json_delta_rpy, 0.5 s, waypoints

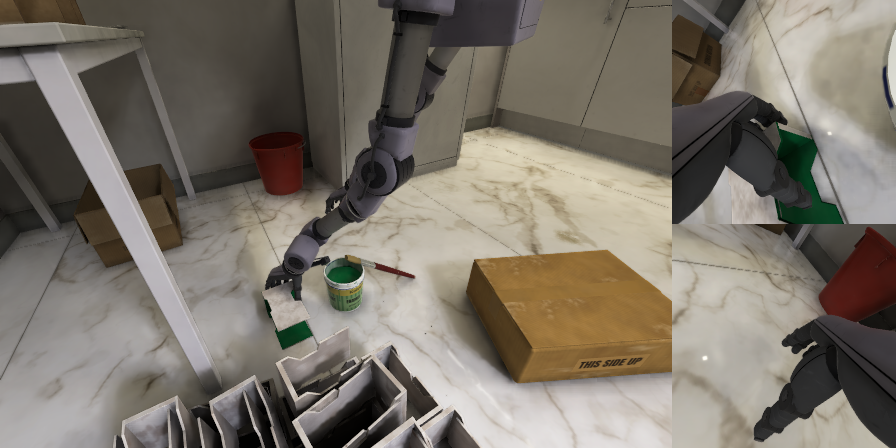R 467 -119 73, 0 0 -100, 100 0 0, 96, tips 15 -12 123, 26 105 124, 5 106 125, -16 106 122, -40 102 103. L 347 321 49, -4 22 -98, -93 34 11, 90, tips 15 6 124, 25 -99 126, 5 -99 125, -15 -99 122, -39 -97 106. Base. Camera -187 757 741, 51 -66 -55, -81 -58 -6

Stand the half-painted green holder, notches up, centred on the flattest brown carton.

{"right": {"position": {"x": 0.7, "y": -0.2, "z": 0.2}}, "left": {"position": {"x": 1.2, "y": 0.8, "z": -2.1}, "grip": 0.93, "thumb": {"thumb_x": 0.1, "thumb_y": 0.2, "thumb_z": 0.0}, "index": {"index_x": -0.2, "index_y": 0.2, "index_z": -0.2}, "middle": {"middle_x": 0.0, "middle_y": 0.3, "middle_z": 0.4}, "ring": {"ring_x": -0.5, "ring_y": -0.2, "ring_z": 0.1}, "little": {"little_x": 0.1, "little_y": 0.6, "little_z": 1.0}}, "base": {"forward": -0.1, "left": 0.0, "turn_left": 0.0}}
